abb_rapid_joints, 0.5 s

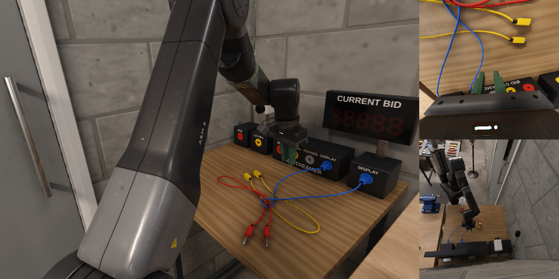R joints 14 46 69 -4 54 35, 649 -228 86, 17 -10 -98, 73 68 6, 20. Torso joints 464. Base. Camera -74 -157 420, 91 23 -35, 23 -97 -5
MoveAbsJ [14.1,46.0,69.0,-4.2,53.8,35.3], vmax, fine, tool0;
g_MoveTo 19.8;
Set_torso [464.5];
Set_base [0.0,0.0,0.0];

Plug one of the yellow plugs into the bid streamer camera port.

MoveAbsJ [9.1,48.8,62.9,-1.4,63.9,97.3], vmax, fine, tool0;
Set_base [0.2,-0.1,0.0];
